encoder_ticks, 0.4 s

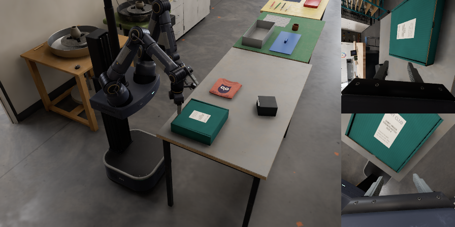R joints -55 52 -70 92 -146 -70 120, 474 -134 203, -6 7 -100, 66 -74 -9, 79. L joints -34 23 -25 140 4 -31 -96, 454 122 183, 77 -21 -60, -61 1 -79, 50. Torso joints 533. Base. Camera 1093 -1230 1221, -40 65 -65, 87 49 -4
1424,2643,1255,3094,384,1249,3417,79,1665,2313,1758,3638,2091,1701,959,50,533,0,0,2048

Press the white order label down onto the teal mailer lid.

1415,2640,1196,3116,395,1229,3363,79,1664,2313,1757,3638,2092,1702,958,50,533,0,0,2048
